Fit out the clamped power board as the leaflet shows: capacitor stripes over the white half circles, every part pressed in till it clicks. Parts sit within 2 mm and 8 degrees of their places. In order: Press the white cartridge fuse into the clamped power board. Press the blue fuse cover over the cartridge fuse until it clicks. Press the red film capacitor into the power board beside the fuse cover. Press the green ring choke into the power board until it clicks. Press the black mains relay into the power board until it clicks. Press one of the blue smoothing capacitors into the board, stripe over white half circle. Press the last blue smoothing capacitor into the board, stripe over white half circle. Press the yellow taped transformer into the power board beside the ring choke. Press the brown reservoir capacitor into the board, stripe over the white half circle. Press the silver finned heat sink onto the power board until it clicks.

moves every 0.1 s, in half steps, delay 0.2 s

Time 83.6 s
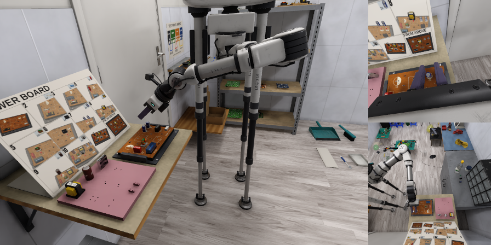C528 R450592437429568519525499597023e578528414

R467498423498462504500e481518490
R467498423500462504500
R467498423501462503500
R468500421499462502500
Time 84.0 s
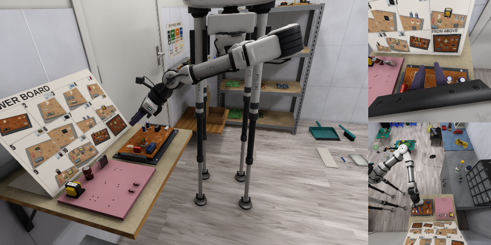C528 R443592421426567499499500600030e573525413

R467500423499462502500
R469500424499462502500e464528487
R469498424499462502500
R469498424499462502500
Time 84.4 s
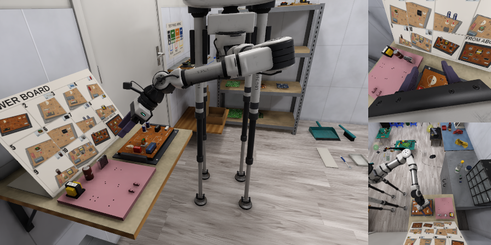C528 R436592405428566479471499596058e568533410

R469500424497462501500
R469502424497462501500
R468500426499462502500e439510496
R468500426499462502500
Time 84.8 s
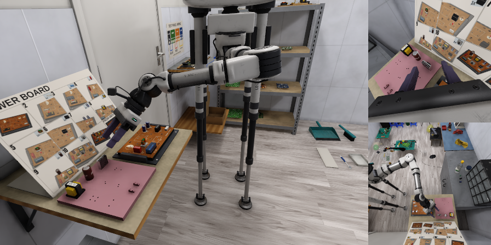C528 R430592388436565459446500584058e558538408

R468498426497462501500
R468502426500462500500
R471504425500462500500
R473508430498462499500
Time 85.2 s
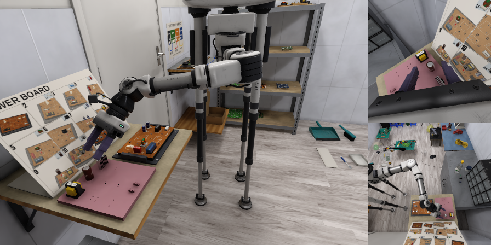C528 R423591372449564442425500566058e544540407

R474514437497462501500
R478518449497466501500
R485522463498474499500
R492520477498482499500
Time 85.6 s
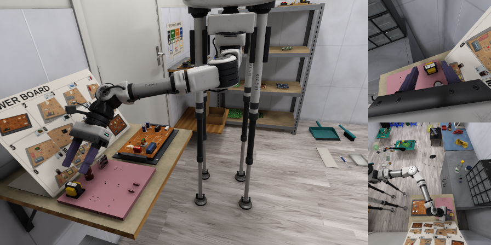C528 R417593357467563430409500543058e527544409

R497514488500490500500
R498508495500496500500
R499504497500498500500
R500502500
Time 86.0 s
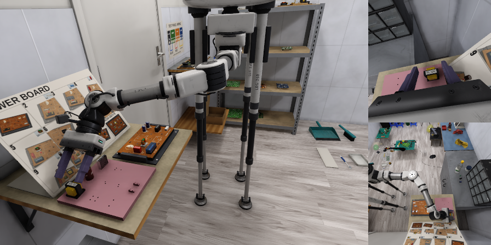C528 R415597352476563426405500532058e518547412

hold
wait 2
R500506500
R501512498501500498500
R501522498
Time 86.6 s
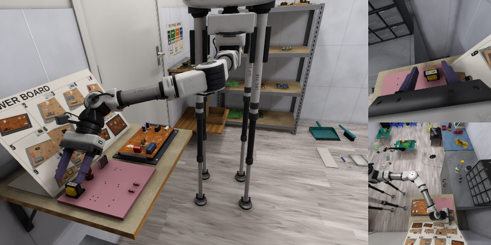C528 R415597352476563426405500531058e517547412

R500528500
R500526500
R500520500
R500514500
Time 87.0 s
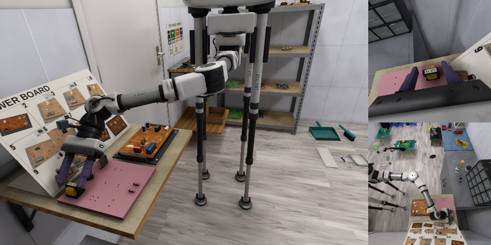C528 R416601352476563426405501531058e517549412

R500508500
hold
hold
R500500500500500500473
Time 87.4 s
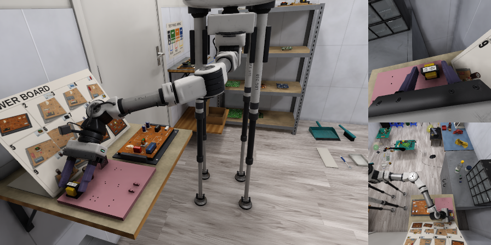C528 R416604352476563426405501531058e517551413

hold
hold
hold
hold
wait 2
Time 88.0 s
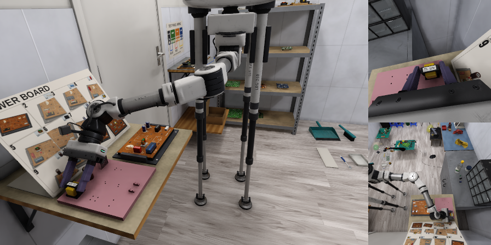C528 R416605352476563426405501531042e517551413

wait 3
R500492500
R500482500
R500470500e501478498
R501462503500502500500
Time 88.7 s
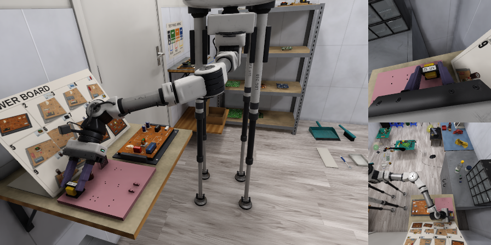C528 R416604352476563426405501531041e517551413

R503454508500508500500
R506452516500516500500
R511458524500526500500
R518466536500534500500
